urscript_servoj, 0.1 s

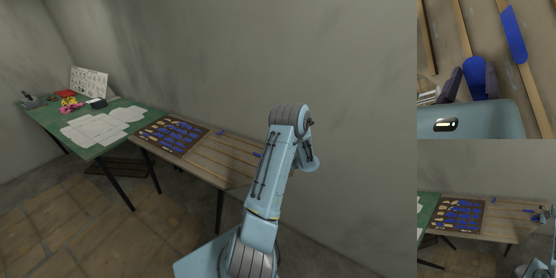R joints 49 44 -30 112 50 90 0, 351 -386 24, 70 32 -64, 41 -91 -1, 45. Torso joints 420. Head -26 38. Camera 18 147 621, 71 -35 -62, -44 -90 0
servoj([0.8520, 0.7716, -0.5269, 1.9613, 0.8741, 1.5632, 0.0044])
rq_move(95)
set_torso([0.420])
set_head([-0.4555, 0.6634])

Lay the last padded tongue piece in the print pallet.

servoj([0.8434, 0.7474, -0.5346, 1.9593, 0.8579, 1.5693, 0.0281])
rq_move(105)
